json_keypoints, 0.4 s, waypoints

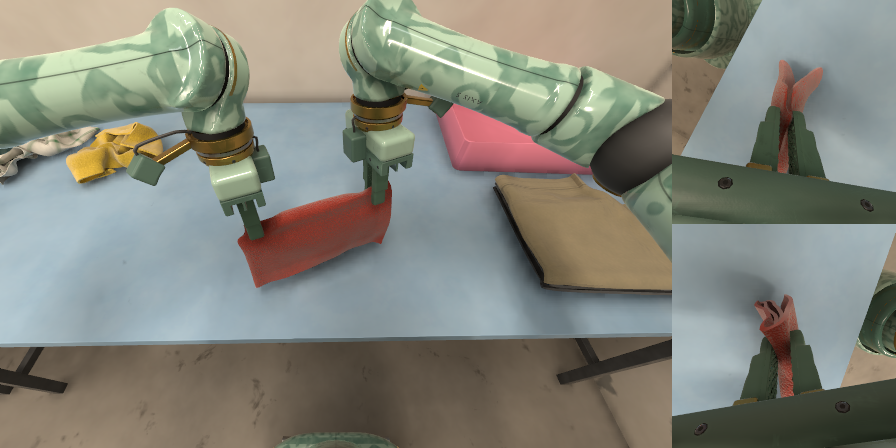R 494 -63 160, -12 -7 -99, -91 -39 14, 13. L 424 119 162, -14 -5 -99, 91 38 -15, 10. Base. Head 0 52. Camera 176 0 485, 62 0 -79, 0 -100 0
{"right": {"points": [509.0, -55.2, 279.1, 509.5, -56.8, 158.0, 479.3, -69.6, 162.5]}, "left": {"points": [441.0, 125.2, 280.7, 437.5, 124.8, 159.9, 410.4, 113.5, 164.3]}, "base": [0.0, 0.0, 0.000], "head": [-0.002, 0.906]}

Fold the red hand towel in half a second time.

{"right": {"points": [446.5, -55.1, 276.7, 432.1, -59.6, 156.9, 405.1, -65.6, 163.7]}, "left": {"points": [414.6, 135.9, 277.9, 398.6, 133.5, 158.3, 374.0, 128.2, 164.5]}, "head": [-0.002, 0.904]}
